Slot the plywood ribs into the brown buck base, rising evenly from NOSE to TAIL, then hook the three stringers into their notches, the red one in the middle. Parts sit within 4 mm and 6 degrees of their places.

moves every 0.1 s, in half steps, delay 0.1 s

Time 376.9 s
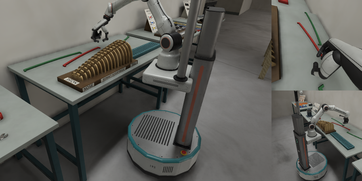C530 R433622651514598488403512480014t524542655i525591657m509562606r486557594l470555585e522520601

R547504598506518502500
R547502596508516502500
R545502596508518504500
R543502594506518504500
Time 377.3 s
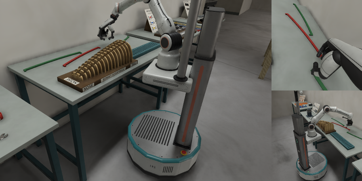C530 R443624673511599489401511494014t524542655i525591657m509562606r486557594l470555585e526523608

R545502594506518504500
R543504594508518504500
R543504594508520504500
R543502594508520504500
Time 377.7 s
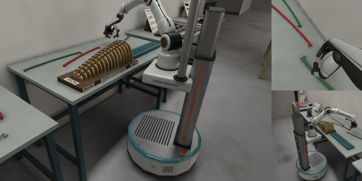C530 R453625698506599492401507511014t524542655i525591657m509562606r486557594l470555585e531529618

R545502594508520504500
R547504594508520504500
R549504593510520503500
R545508588508520504500
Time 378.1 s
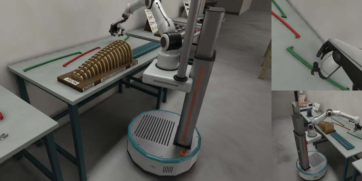C530 R462626717503600495403504524014t524542655i525591657m509562606r486557594l470555585e534534624

R538516572508518504500
R533528558506514504500
R522540537506510504500
R511546519
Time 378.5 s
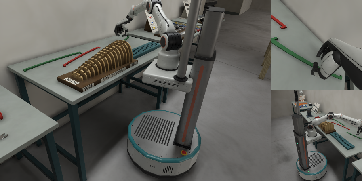C530 R470631733500600498407501536014t524542655i525591657m509562606r486557594l470555585e537543632

R502542506504502500500
R498526500
R498512496
hold
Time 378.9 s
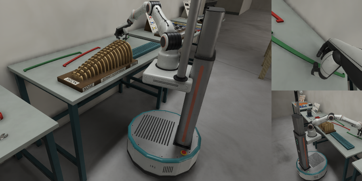C530 R470639735500600499407500538014t524542655i525591657m509562606r486557594l470555585e537546634

R500498498
hold
hold
R502498496
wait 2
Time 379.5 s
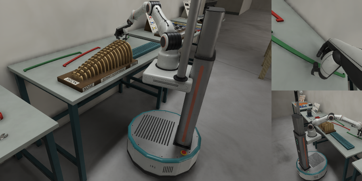C530 R470640735500600500407500538014t524542655i525591657m509562606r486557594l470555585e537546634

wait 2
R500498496
hold
R500496496
R500496496
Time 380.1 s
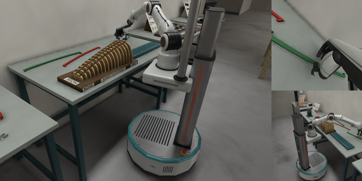C530 R470640734500600500407500538014t524542655i525591657m509562606r486557594l470555585e537546633

hold
hold
R502502498
R502506496
